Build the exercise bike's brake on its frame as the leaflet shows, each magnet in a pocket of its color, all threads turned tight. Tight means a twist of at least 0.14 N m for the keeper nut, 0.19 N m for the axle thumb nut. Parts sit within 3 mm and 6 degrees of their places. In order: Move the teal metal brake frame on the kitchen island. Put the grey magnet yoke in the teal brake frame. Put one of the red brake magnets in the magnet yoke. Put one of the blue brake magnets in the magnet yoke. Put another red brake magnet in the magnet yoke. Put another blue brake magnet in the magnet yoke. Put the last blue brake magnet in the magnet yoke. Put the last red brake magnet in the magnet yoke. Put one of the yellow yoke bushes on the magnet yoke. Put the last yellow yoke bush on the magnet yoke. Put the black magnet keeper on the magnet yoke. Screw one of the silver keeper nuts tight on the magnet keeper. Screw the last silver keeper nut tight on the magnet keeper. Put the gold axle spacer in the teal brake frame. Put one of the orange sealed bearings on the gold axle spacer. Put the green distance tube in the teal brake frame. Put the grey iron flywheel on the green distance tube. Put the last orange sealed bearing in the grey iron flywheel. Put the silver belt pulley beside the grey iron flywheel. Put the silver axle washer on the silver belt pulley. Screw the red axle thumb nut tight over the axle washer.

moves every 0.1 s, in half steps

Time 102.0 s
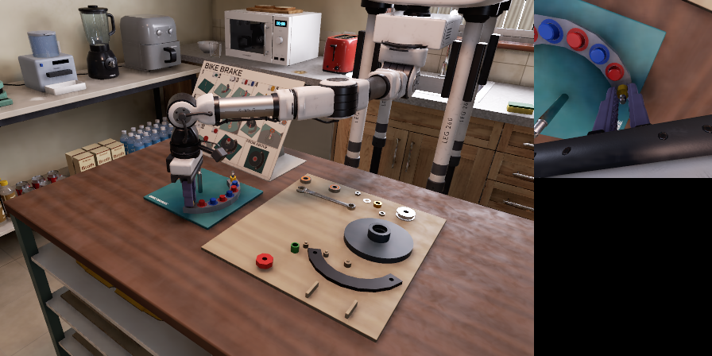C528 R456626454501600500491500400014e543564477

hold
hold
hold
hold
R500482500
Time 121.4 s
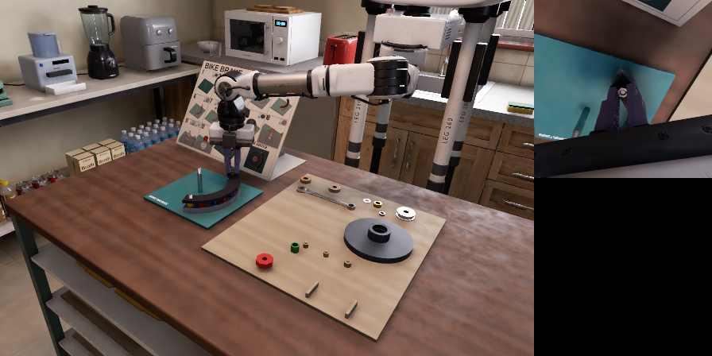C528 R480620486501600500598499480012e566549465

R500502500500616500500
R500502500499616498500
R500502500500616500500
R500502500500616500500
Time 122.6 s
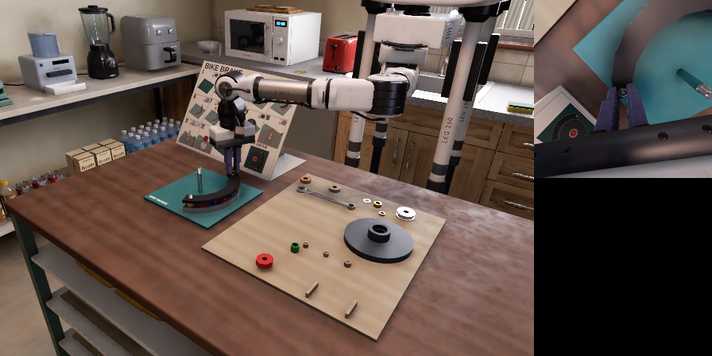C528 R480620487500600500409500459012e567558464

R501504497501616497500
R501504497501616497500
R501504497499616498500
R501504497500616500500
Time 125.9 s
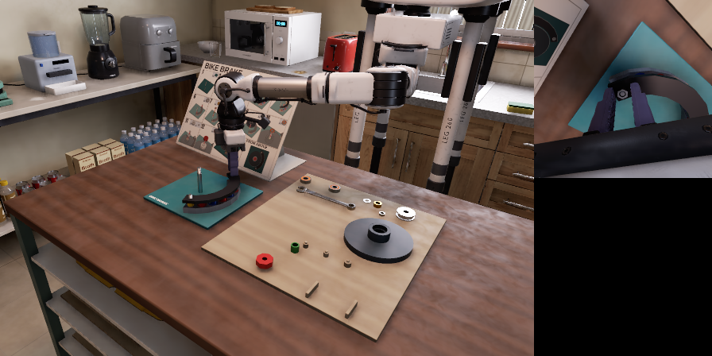C528 R480621486501600500525499403022e566554464

R500500500498380501500e503490501
R502500499498380501500
R500500500500380500500
R500500500500380500500
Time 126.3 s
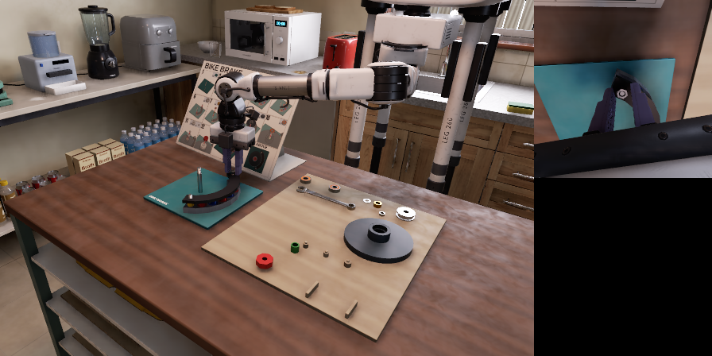C528 R480621486501600500594499467022e566551465

R498500501500380500500
R500500500498380501500
R500500500498388501478
R500498500500428500500
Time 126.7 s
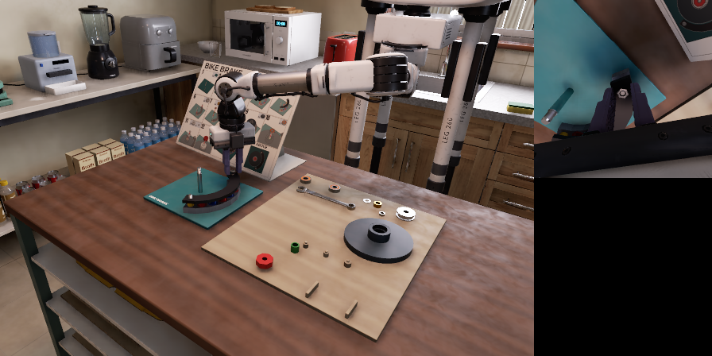C528 R480621487501600499589499546022e566547466

R500500500500472500500
hold
hold
hold
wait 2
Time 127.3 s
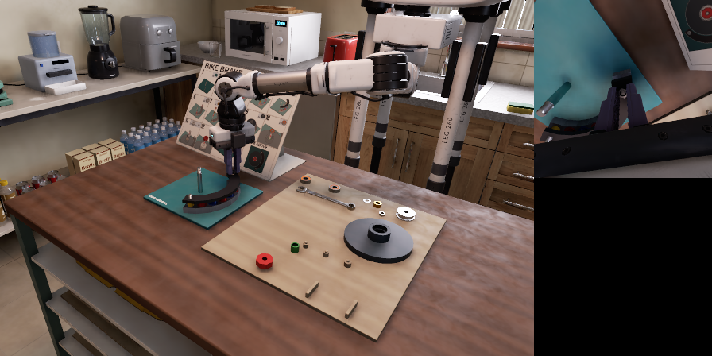C528 R480621487501600499586499551012e566547466

R500500500500548500500
R500500500502596499500
R500500500502618499500
R500500500500620500500
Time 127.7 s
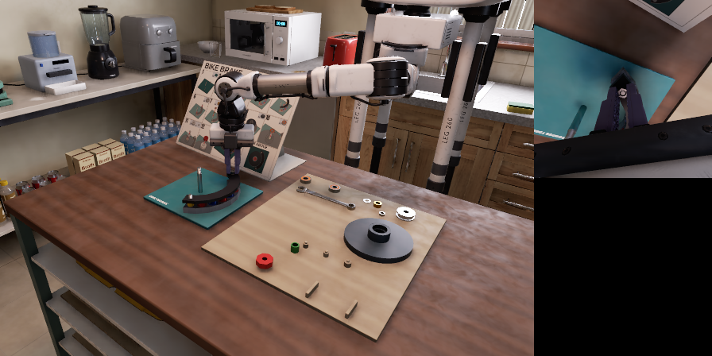C528 R480621487501600500599499487012e566549465

R500502500500620500500
R500502500502620499500
R502502499501620497500e500524496
R502502499499620498500
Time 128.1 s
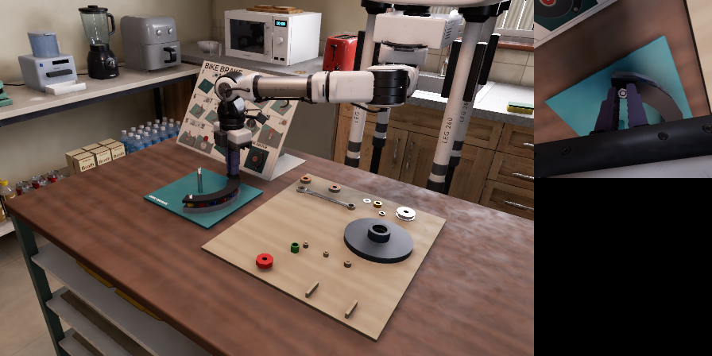C528 R480621487501600500554499416012e566553464

R502502499500620500500
R502502499500620500500
R502502499499620498500
R502502499499620498500
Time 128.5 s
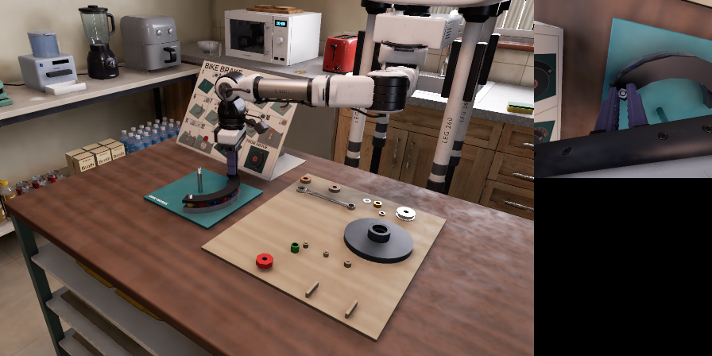C528 R480621487501600500471500404012e567556464

R502502499499620498500
R501502497499620498500
R501502497501620497500
R501502497499620498500
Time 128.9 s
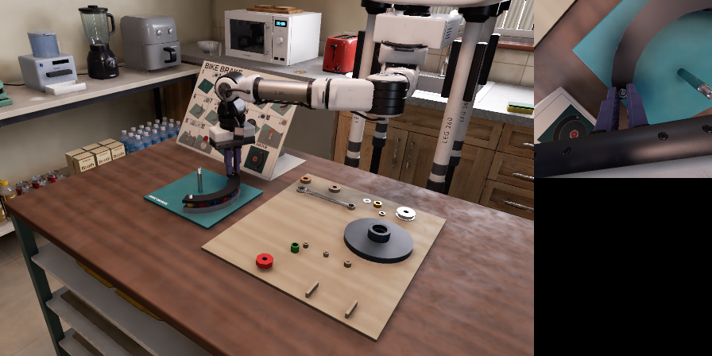C528 R480621487501600500408501461012e567558464

R501502497499622498500
R501502497499622498500
R501502497499620498500
R501502497499620498500
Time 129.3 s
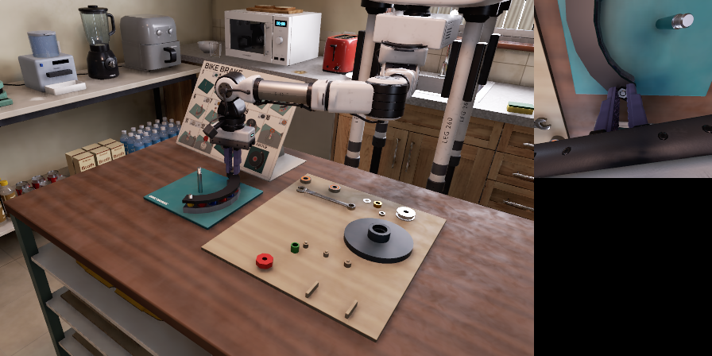C528 R480621487501600500411501546012e567560463

R501502497499620498500
R501502497499620498500
R501502497499620498500e496514500
R501502497499612498510
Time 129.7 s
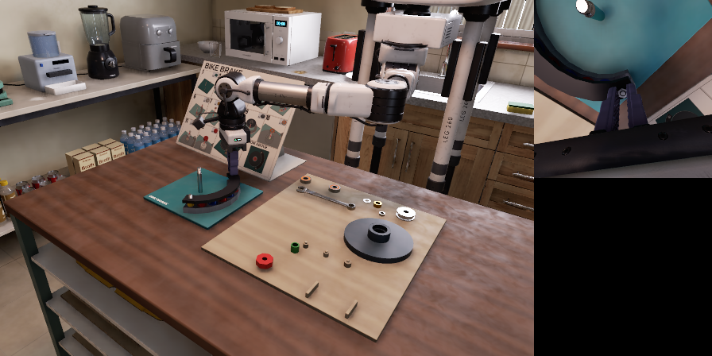C528 R480621487501600500478500598012e567562463

R501502497499572498500
hold
R500500500500504500500
hold
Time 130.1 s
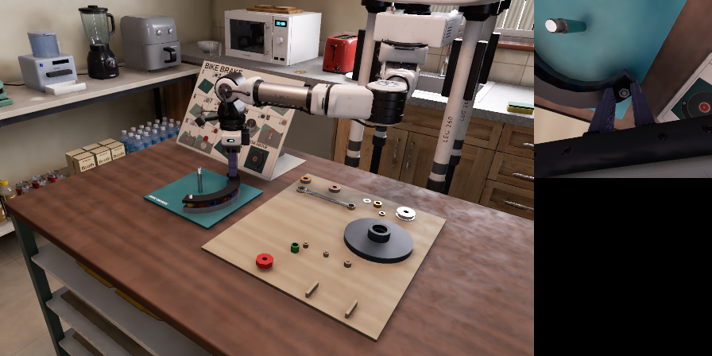C528 R480621486501600500499500600022e567562463

hold
hold
hold
R500500500500452500500
R500500500500402500500
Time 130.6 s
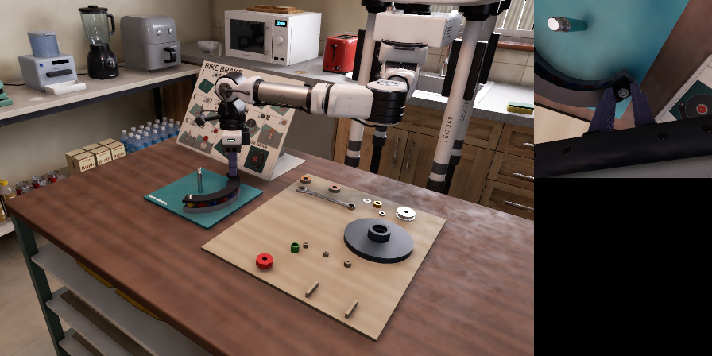C528 R480621486501600500487500599022e567562463

R500500500500380500500
R500500500500380500500
R500502500500380500500
R500502500500380500500
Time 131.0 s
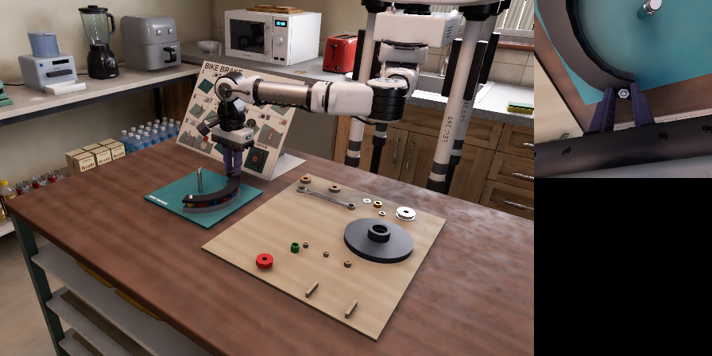C528 R480621486501600500416501554022e567561463

R500500500498380501500
R500498500498380501500
R500498500500380500500
R500500500500380500500e500500500
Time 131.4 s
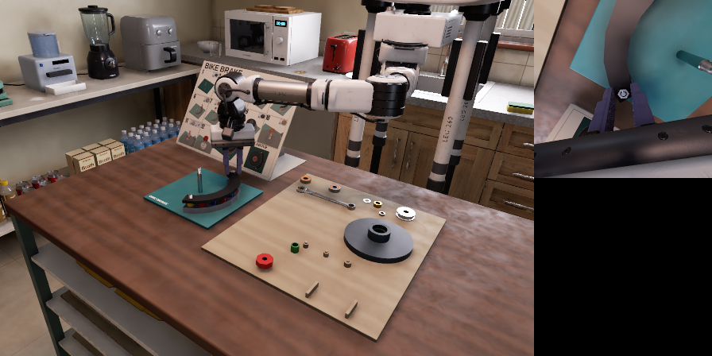C528 R480621486501600500404501471022e567559463

R500502500500380500500
R500502500498380501500
R500500500498380501500
R500500500498380501500
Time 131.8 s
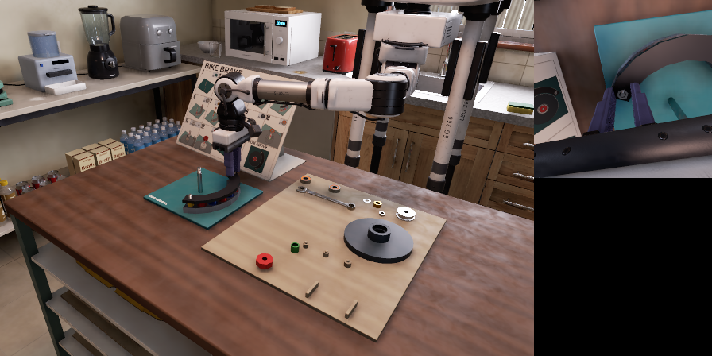C528 R480621486502600500461500408022e566558464

R500500500501380502500
R500498500501380502500
R500498500500380500500
R500500500498380501500
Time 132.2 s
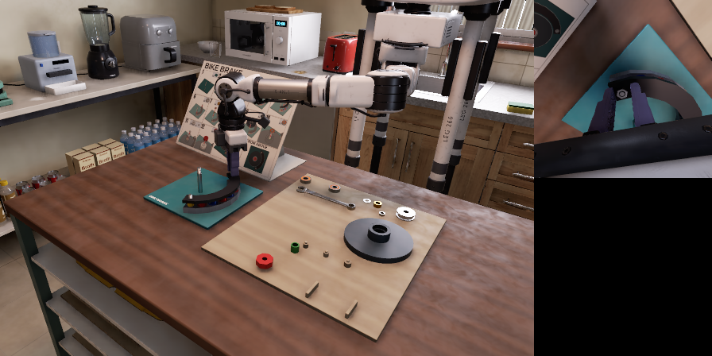C528 R480621486501600500535500406022e567555464

R500502500498380501500
R500500500500380500500
R500498500500378500500e501490502
R500500500500378500500
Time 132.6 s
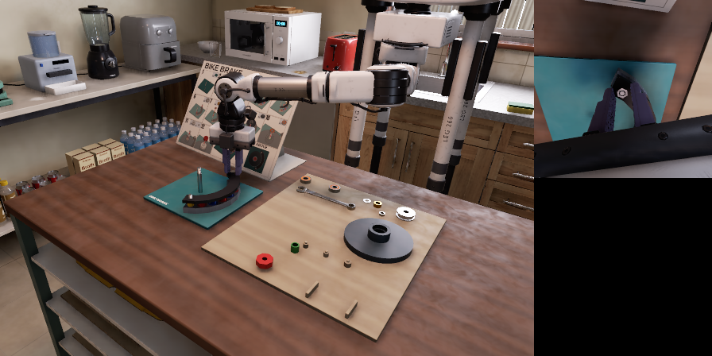C528 R480621486501600500598499478022e566553464

R500500500498380501500
R498500501498388501478
R499500503500428500500
R500500500
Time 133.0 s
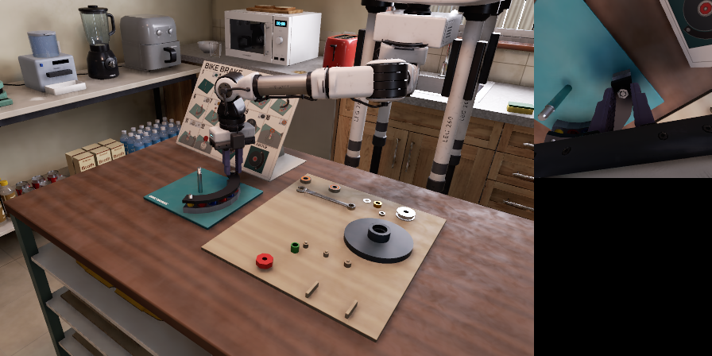C528 R480621487501600500587499549022e566550465

hold
R501500497500500500500
hold
hold
hold
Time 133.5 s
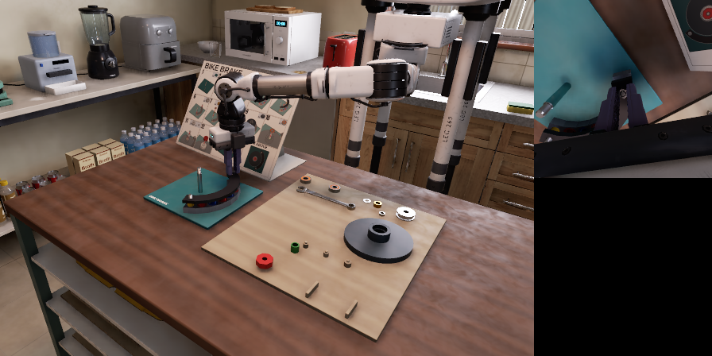C528 R480621487501600500586499551012e566550465

R500500500500548500500
R500500500500598500500
R501500497500620500500
R501500497500620500500
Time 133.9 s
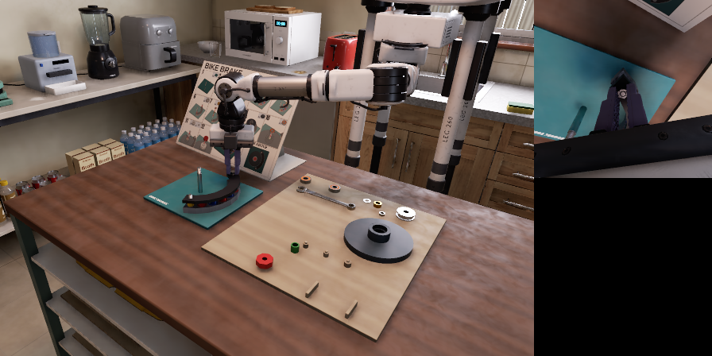C528 R480621487501600500599499487012e566552465

R501500497500620500500
R499500498500620500500e503518497
R499500498500620500500
R499500498500620500500
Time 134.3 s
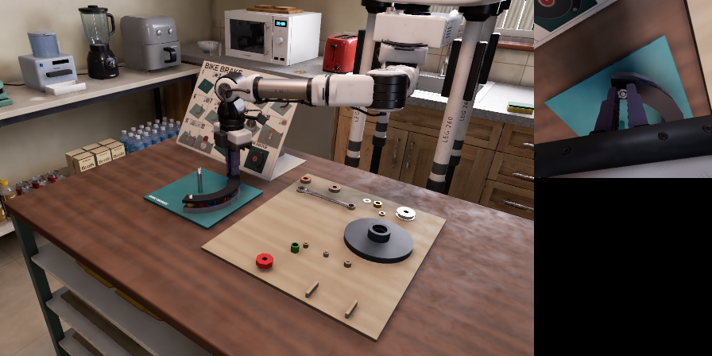C528 R480621487501600500554499416012e567555464

R501500497500620500500
R501500497500620500500
R501500497499620498500
R499500498499620498500
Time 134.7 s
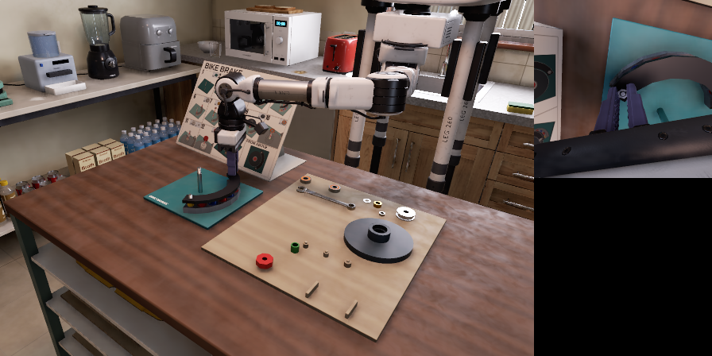C528 R480621487501600500470500405012e567557464

R499500498499620498500
R501500497501620497500
R501500497501620497500
R501500497500620500500
